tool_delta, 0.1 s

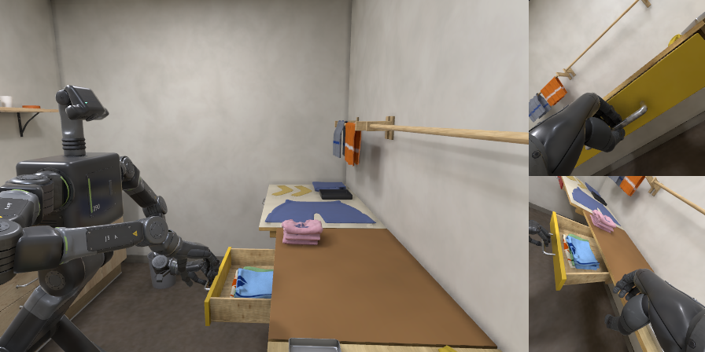R -192 437 833, 13 98 12, 73 -18 66, 43, tips 15 18 125, 21 76 125, 3 75 126, -13 76 122, -27 78 110. L -235 669 1230, 70 71 -4, -71 71 5, 0, tips 16 -37 123, 21 -51 124, 5 -51 124, -12 -54 121, -28 -54 109. Base. Camera 1390, 0 18 98, 100 1 0

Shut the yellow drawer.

R500500500500500500499t500500500i500500500m500499500r500499500l500500500 L500480518500500499500t501485494i499506497m500501500r500501500l501501499 B500500500
